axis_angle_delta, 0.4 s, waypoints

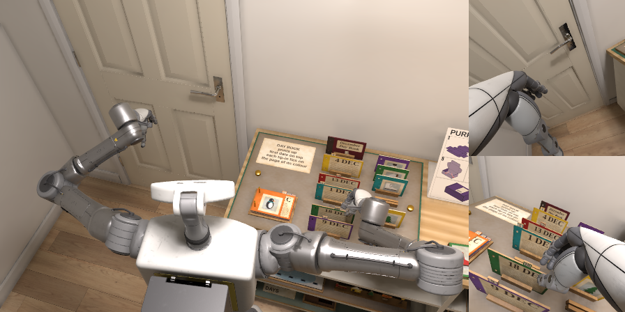R 410 -442 147, 4 27 -96, 99 -15 0, 17, tips 16 34 134, 25 67 135, 6 68 135, -11 67 131. L 584 335 291, 0 0 -100, -100 0 0, 104, tips 9 10 133, 25 -112 135, 7 -113 135, -11 -113 131. Base. Camera -467 -243 1523, 61 14 -78, 15 -99 -6

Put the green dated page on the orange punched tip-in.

right position: 0.0 0.0 -2.3; rotation: -0.73 0.48 0.50 0.1; gripper: 1.7; thumb: -0.1 -0.1 0.0; index: 0.0 0.0 0.0; middle: 0.0 0.0 0.0; ring: 0.0 0.1 0.0
left position: 0.1 0.0 -0.1
base: 0.0 0.0 0.0
